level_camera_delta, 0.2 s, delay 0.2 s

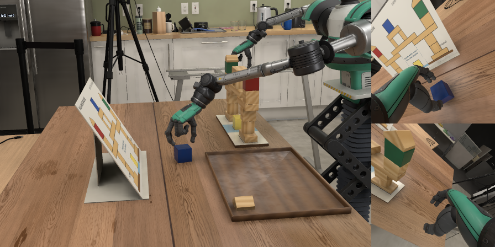R 258 376 2257, 1 100 0, -100 1 -10, 56, tips 15 11 125, 24 82 126, 6 82 126, -10 40 66, -22 39 60. L -24 506 1552, 0 100 0, 96 0 29, 56, tips 15 -11 125, 24 -82 125, 6 -82 126, -10 -40 66, -22 -39 59. Base. Camera 580, -1 28 96, 100 2 0

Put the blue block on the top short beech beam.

R500500500500500500499t500499500i500500500m500500500r500500499l500500500 L500503500500500500501t500500500i500500500m500501500r500500500l500500500 B500500500
